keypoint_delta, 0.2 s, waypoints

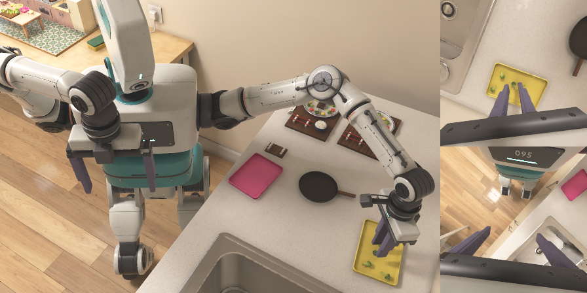R -219 713 551, 0 100 0, 100 0 2, 128. L 406 949 534, 0 100 0, -7 0 100, 25. Base. Camera 991, 0 73 68, 100 0 0

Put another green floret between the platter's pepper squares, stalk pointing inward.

R500500500 L499508500501500496499500504 B500500500
